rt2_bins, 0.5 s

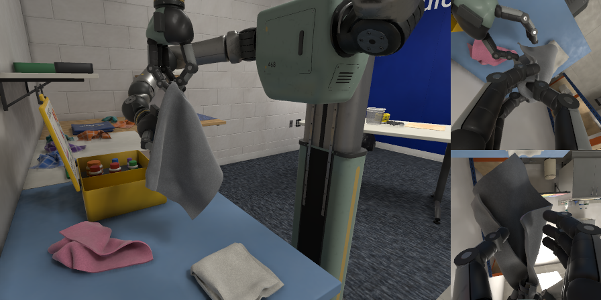R 482 23 247, -17 94 -30, -98 -18 -1, 49, tips 0 -34 145, 23 33 147, 0 32 146, -23 32 147. L 489 48 390, 0 1 -100, -71 71 1, 1, tips 0 8 143, 23 10 142, 0 -10 148, -23 4 143. Base. Camera 676 580 412, -49 -83 -28, -86 51 1

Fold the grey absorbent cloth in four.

0 128 128 128 128 128 128 188 128 132 128 128 122 128 128 122 128 128 122 128 128 128 128 128 128 128 255 128 128 128 128 128 128 128 128 128 128 128 128 128 128 128
